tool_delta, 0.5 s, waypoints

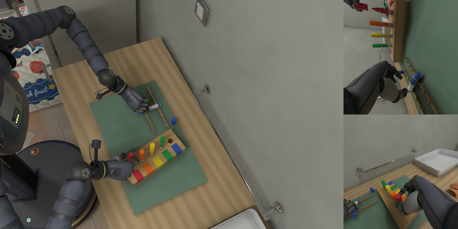R -57 1104 395, 24 71 67, 94 0 -34, 6, tips 15 32 124, 16 60 125, 7 45 63, -11 43 56, -22 42 51. L -13 1230 686, 63 71 30, -44 0 90, 16, tips 15 -25 124, 15 -69 125, 6 -43 74, -10 -40 66, -21 -39 60. Base. Camera 1302, 8 88 46, 100 -9 0

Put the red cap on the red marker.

R471502527500499501494t501513496i502487496m500500500r500500500l500500500 L516500540500500500499t500500500i500501500m500500500l500500500 B500500500
